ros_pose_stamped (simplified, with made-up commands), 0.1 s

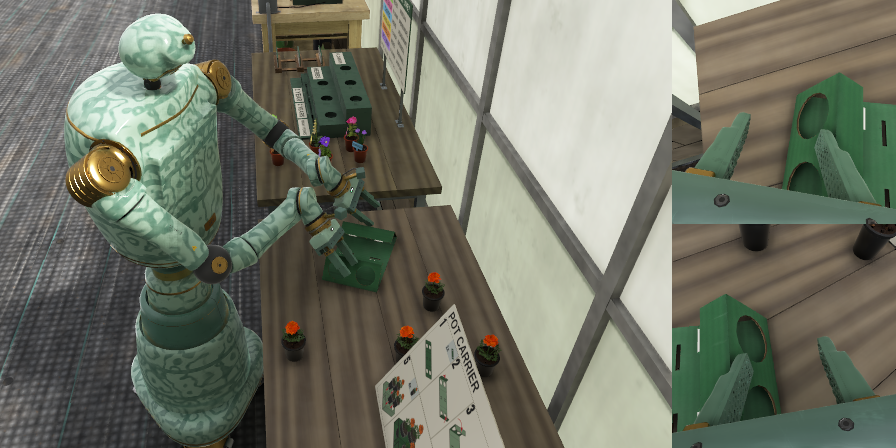R 530 28 879, 68 -20 -70, 0 -96 28, 60. L 529 264 880, 69 21 -69, 1 -96 -28, 60. Base. Camera 831 -1030 1919, -24 74 -63, 95 31 1
right_pose: {position: {x: 0.5296, y: 0.0283, z: 0.8786}, orientation: {x: 0.921, y: 0.051, z: 0.364, w: 0.131}}
right_gripper: {position: 0.0596}
left_pose: {position: {x: 0.5290, y: 0.2644, z: 0.8795}, orientation: {x: -0.919, y: 0.050, z: -0.369, w: 0.132}}
left_gripper: {position: 0.0597}
base: {forward: 0.0000, left: 0.0000, turn_left: 0.000}

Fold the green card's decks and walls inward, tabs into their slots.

right_pose: {position: {x: 0.5285, y: 0.0289, z: 0.8673}, orientation: {x: 0.925, y: 0.015, z: 0.376, w: 0.055}}
right_gripper: {position: 0.0598}
left_pose: {position: {x: 0.5283, y: 0.2641, z: 0.8682}, orientation: {x: -0.923, y: 0.014, z: -0.379, w: 0.057}}
left_gripper: {position: 0.0599}
